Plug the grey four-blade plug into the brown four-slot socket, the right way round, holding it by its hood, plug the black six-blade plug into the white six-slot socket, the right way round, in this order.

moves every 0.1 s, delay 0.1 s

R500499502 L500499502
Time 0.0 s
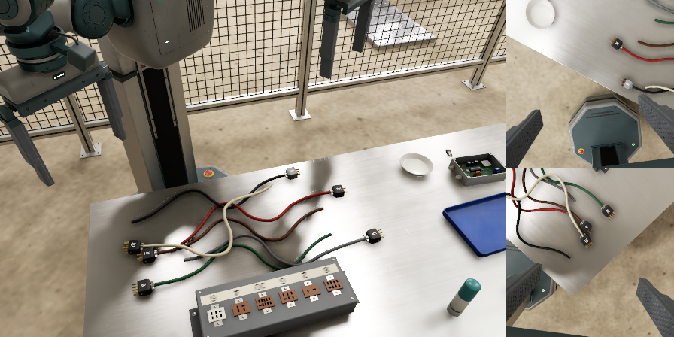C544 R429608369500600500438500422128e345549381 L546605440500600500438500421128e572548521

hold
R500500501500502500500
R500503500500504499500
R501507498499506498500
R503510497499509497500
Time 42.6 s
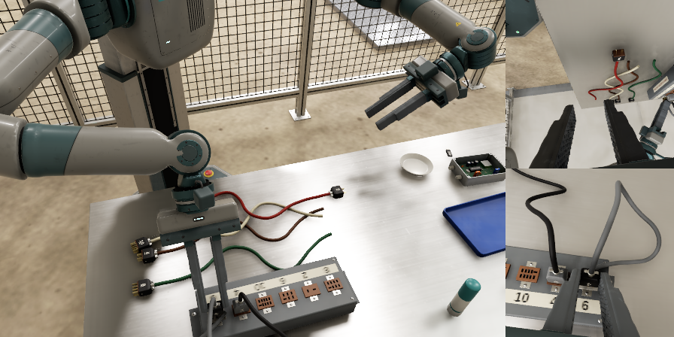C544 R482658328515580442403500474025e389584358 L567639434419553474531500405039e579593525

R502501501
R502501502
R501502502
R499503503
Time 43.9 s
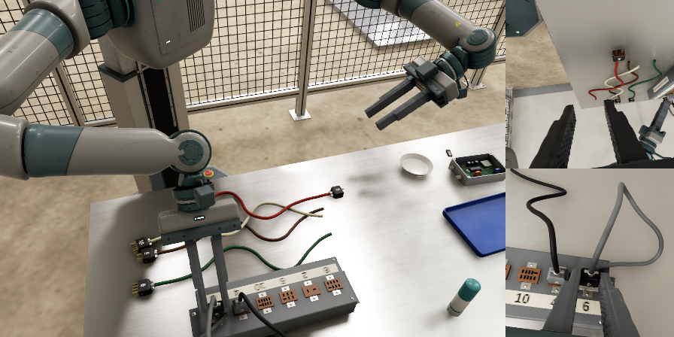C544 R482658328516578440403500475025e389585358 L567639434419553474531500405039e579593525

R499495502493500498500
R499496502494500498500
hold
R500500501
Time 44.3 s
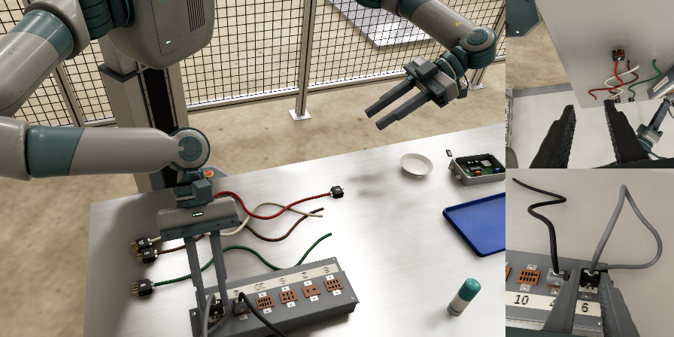C544 R482657328517574435403500475025e389586358 L567639434419553474531500405039e579593525

R500502501
R500503501
R499502501
R499501501
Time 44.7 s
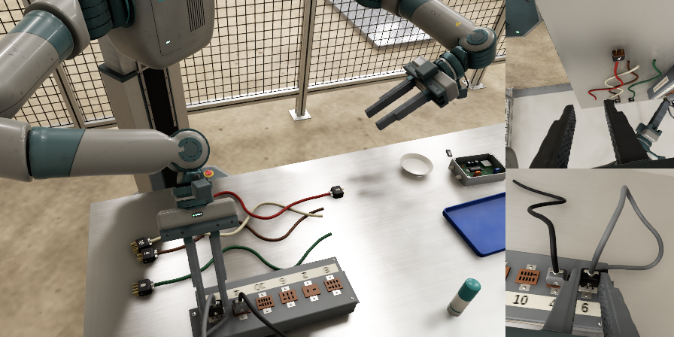C544 R482658328518572433403500475025e389586358 L567639434419553474531500405039e579593525

R499500500
R500500500
R501500501
hold
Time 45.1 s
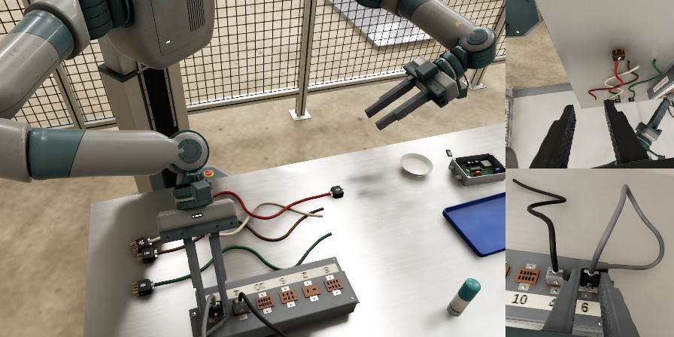C544 R481658328518572433403500474025e388587358 L567639434419553474531500405039e579593525

R501501502
R500501501
R499503501
R499504501
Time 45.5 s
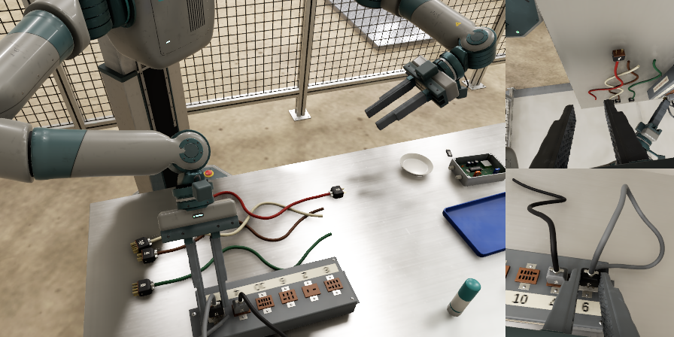C544 R482658329518572433403500475025e389587358 L567639434419553474531500405039e579593525

hold
hold
hold
R500506501
R500509501
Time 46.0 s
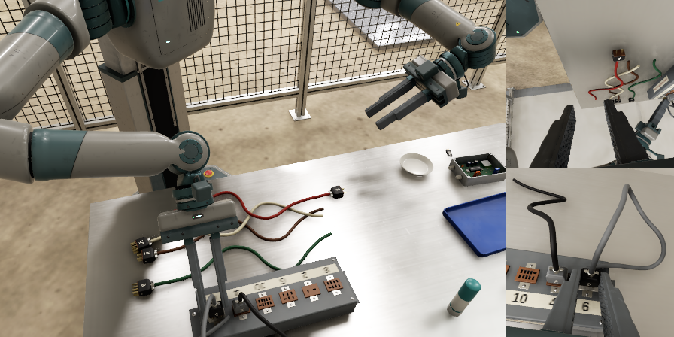C544 R482659329518572433403500474025e389587358 L567639434419553474531500405039e579593525

R500512501
R500514501
R500515501502500501500
R500516501
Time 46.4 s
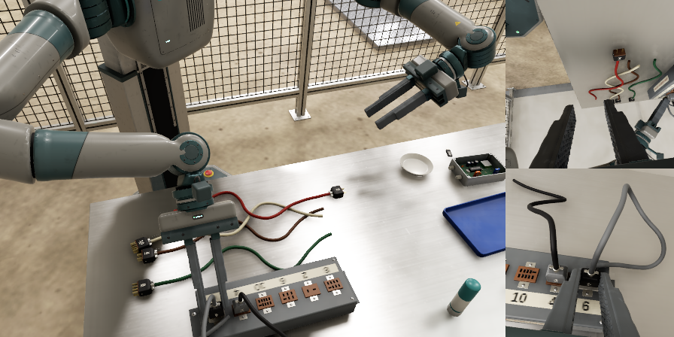C544 R482660329518571432403500474025e389588358 L567638434419553474530500405039e579593525

hold
R500512501
R500507501
R500503501
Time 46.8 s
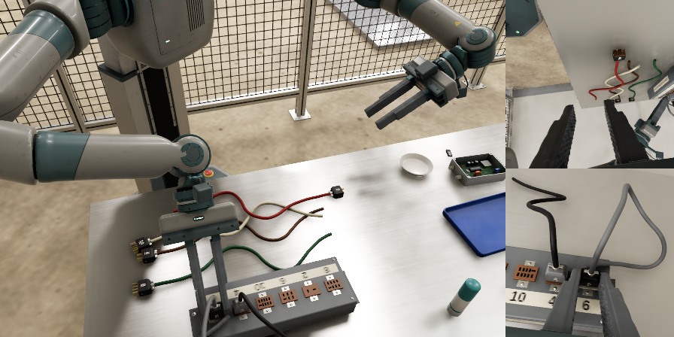C544 R482661329518571432403500475025e390589358 L567639434419553474531500405039e579593525

R500500501
R500497501
hold
hold
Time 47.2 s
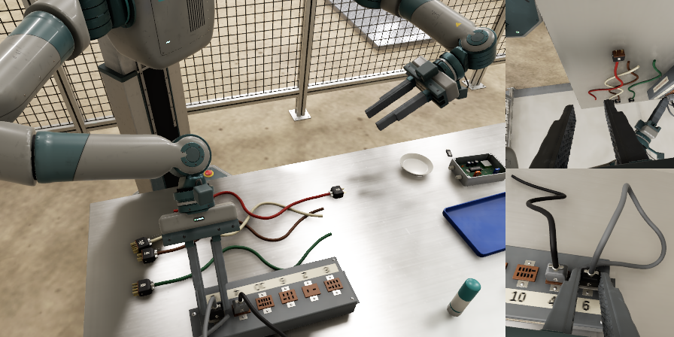C544 R482661328517572433403499474025e390588358 L567639434419553474531500405039e579593525

hold
hold
hold
R500498501499500499510
R500498502
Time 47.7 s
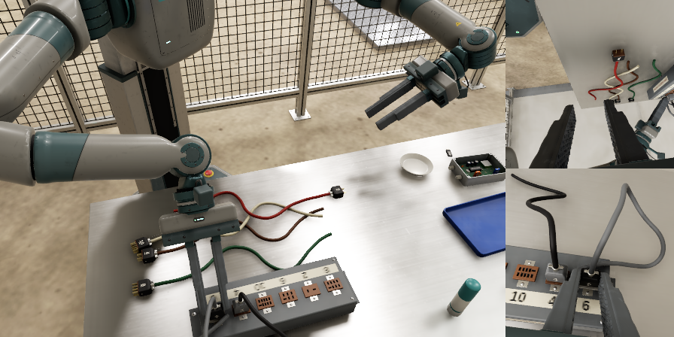C544 R482661328517573434403500474025e389588358 L567639434419553474531500405039e579593525

R498494507
R497488513
R495478522
R493470529
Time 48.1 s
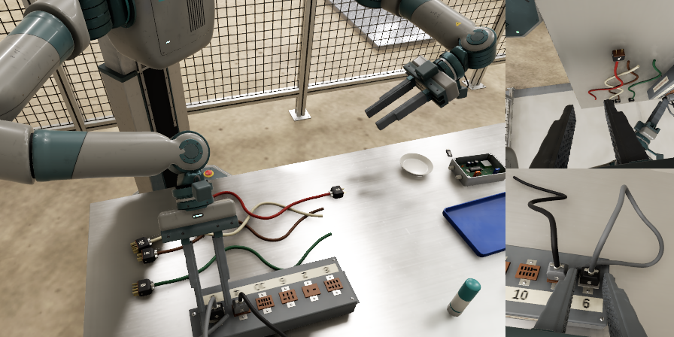C544 R481659330518572433403500474035e389587358 L567639434419553474531500405039e579593525

R492466532e499486499
R492467531e502485500 Le498500496
R494471527
R495477523
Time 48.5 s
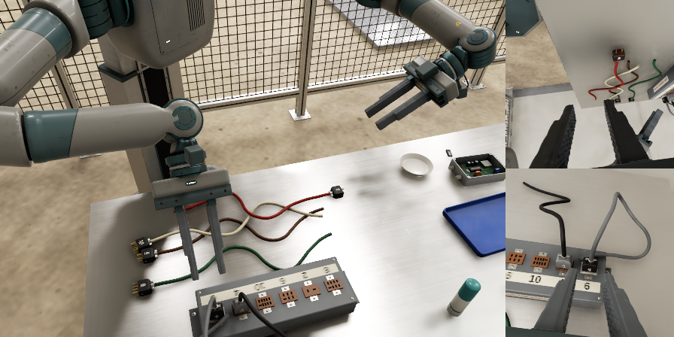C544 R479648340518572433403501474035e387583359 L567638434419553474530500405039e579593525

R496482517
R497487511
R498493507
hold
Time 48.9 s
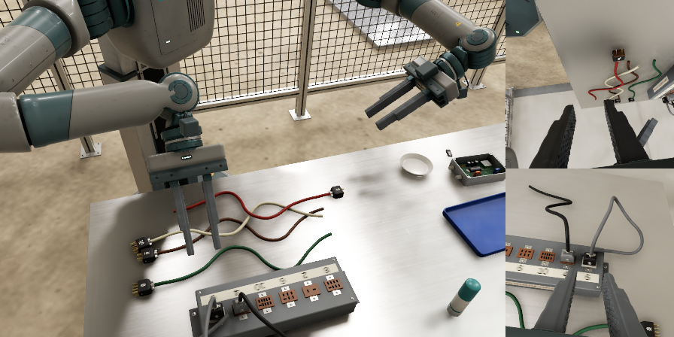C544 R477641346518572433403500474035e387580359 L567639434419553474531500405039e579593525

hold
hold
hold
hold
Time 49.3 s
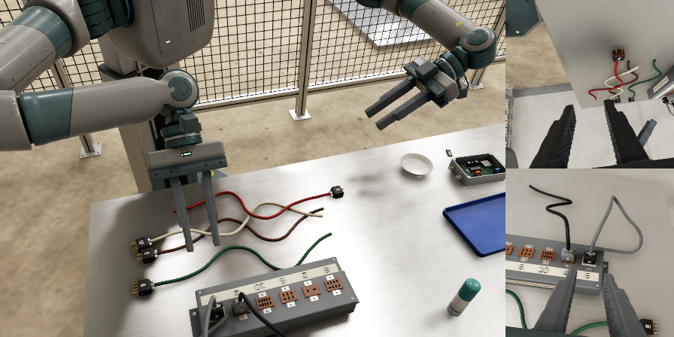C544 R477641347518572433403500474035e387580359 L567639434419553474531500405039e579593525

hold
hold
hold
hold
